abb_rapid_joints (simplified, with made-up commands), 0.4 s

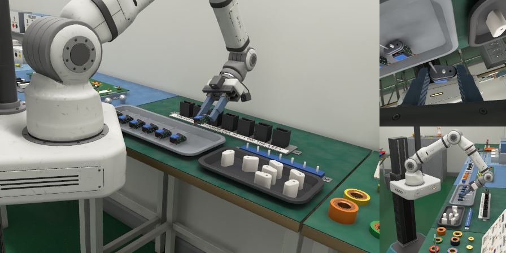R joints -32 52 92 -5 86 13, 426 203 894, -60 -47 -65, 45 -87 22, 38. Torso joints 528. Base. Camera 97 -739 1212, 27 90 -33, 96 -26 7
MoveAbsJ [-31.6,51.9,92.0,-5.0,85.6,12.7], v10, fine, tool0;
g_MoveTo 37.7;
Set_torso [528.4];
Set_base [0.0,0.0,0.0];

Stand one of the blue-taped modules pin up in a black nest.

MoveAbsJ [-27.9,53.3,82.1,-6.9,91.0,53.5], v200, fine, tool0;
g_MoveTo 31.7;
